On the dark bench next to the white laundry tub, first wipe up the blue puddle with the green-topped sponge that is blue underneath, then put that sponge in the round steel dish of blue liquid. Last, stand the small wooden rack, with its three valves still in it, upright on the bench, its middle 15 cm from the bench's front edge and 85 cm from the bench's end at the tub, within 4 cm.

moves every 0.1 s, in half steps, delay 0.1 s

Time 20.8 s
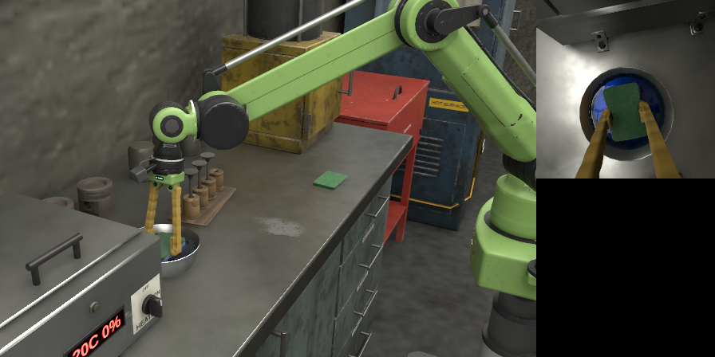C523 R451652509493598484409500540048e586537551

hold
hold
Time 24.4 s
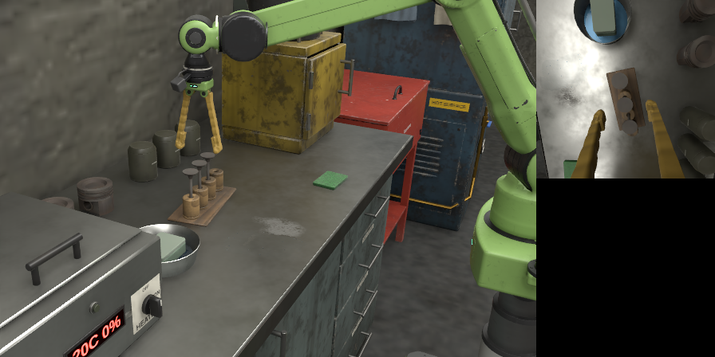C523 R464619569500600500404500527076e605518572

R504514498500500500492
R504534498
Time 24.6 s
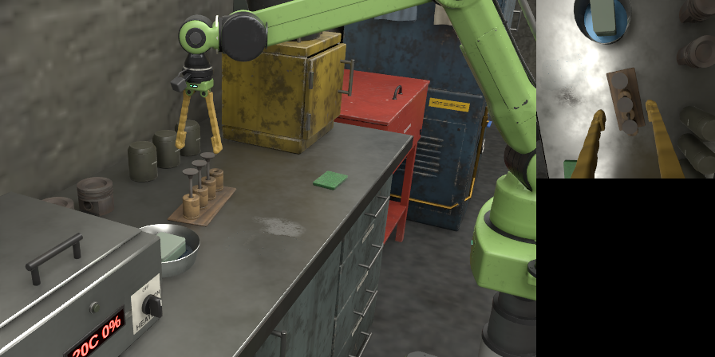C523 R464619569500600500404500527076e605518572

R504556498
R504568498500502500500
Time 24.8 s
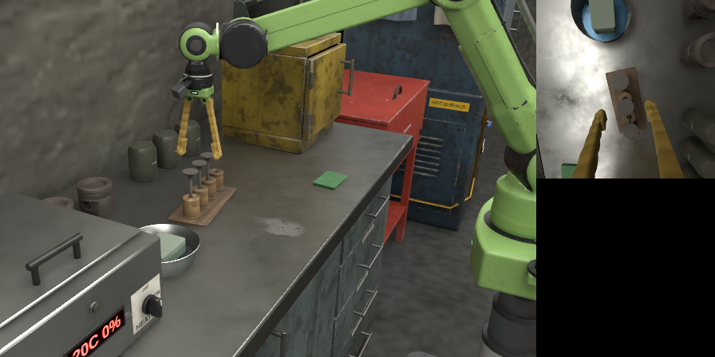C523 R464624569500600500404500527069e604519572

R504574498
R502574499
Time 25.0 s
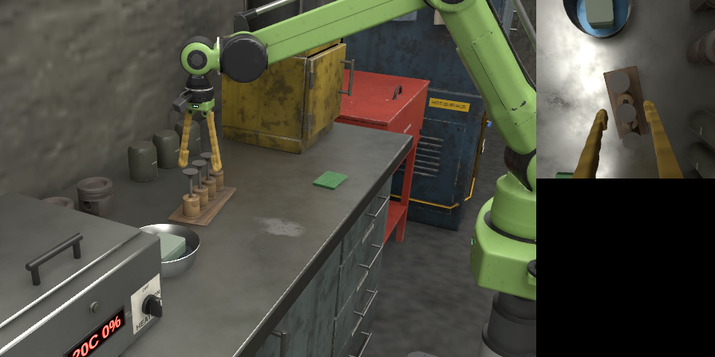C523 R465633569500600500404500527068e602520572

R502566499
R502558499
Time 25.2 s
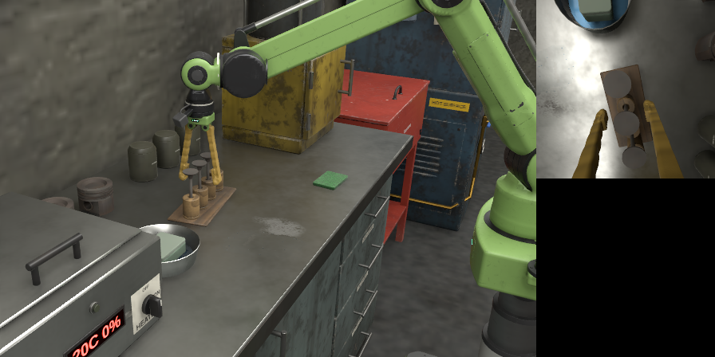C523 R465641569500600500404500527068e599522572

R502544499
R502528499
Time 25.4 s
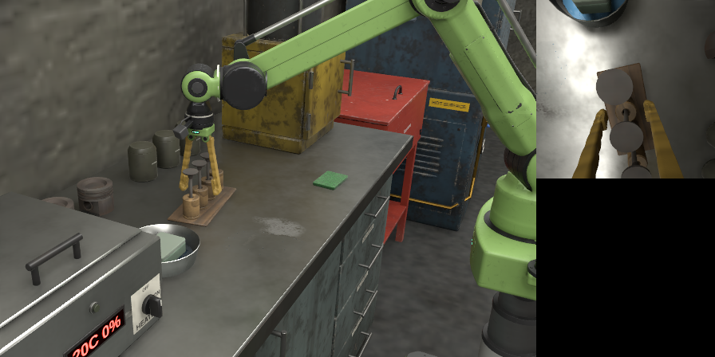C523 R465647569500600500404500527068e597524572

R502512499
R502502499
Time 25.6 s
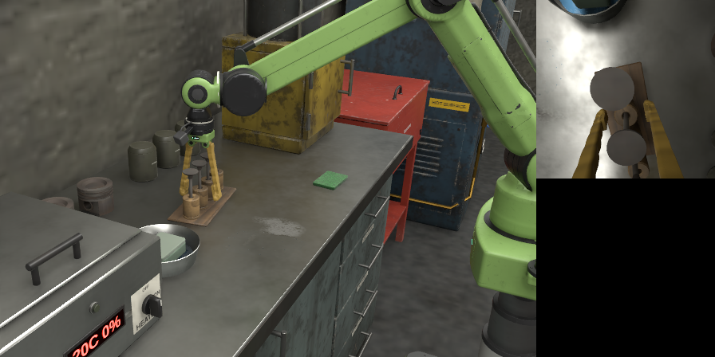C523 R465649569500600500404500527068e595525571

hold
hold
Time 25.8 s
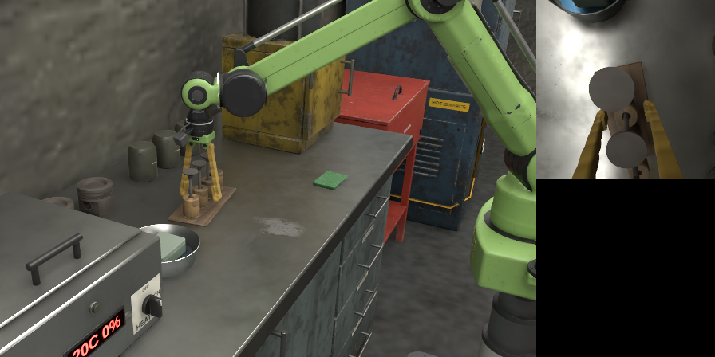C523 R465650569500600500404500527068e595525571

R502496499500500500460
R502496499500500500460
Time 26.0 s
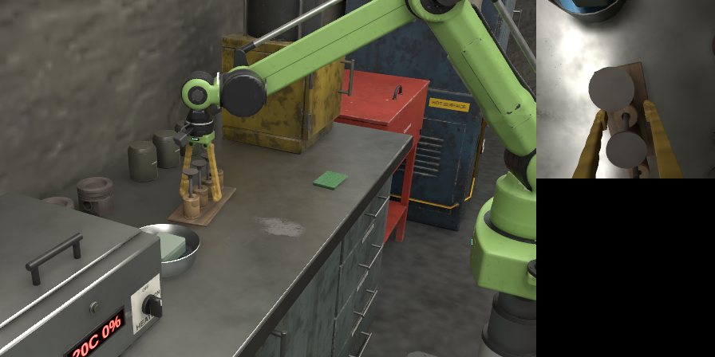C523 R465650569500600500404500527068e595525571

R502498499500500500460
hold
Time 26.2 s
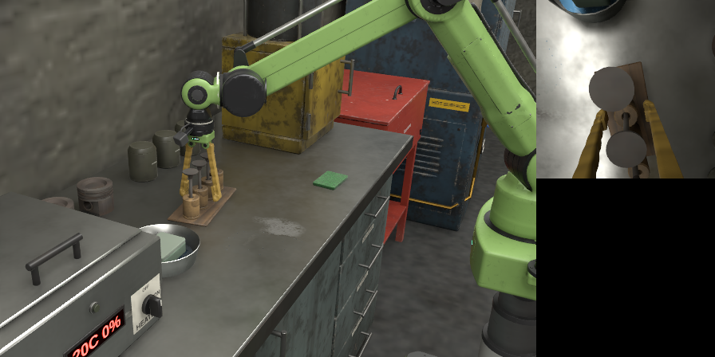C523 R465650569500600500404500527067e595525571

R502498499500500500464
hold
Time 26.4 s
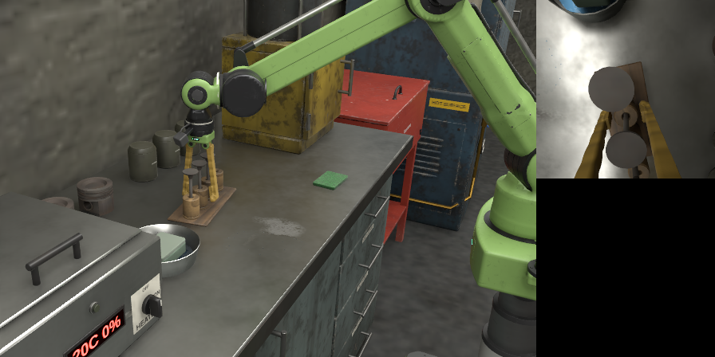C523 R465650569500600499404500527053e595525571

hold
hold
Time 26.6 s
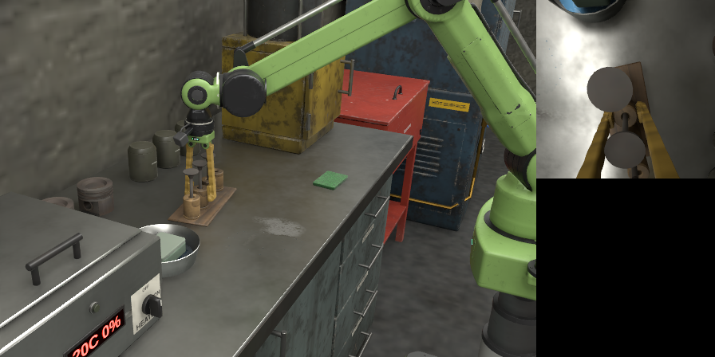C523 R465650569500600499404500527040e595525571

hold
hold
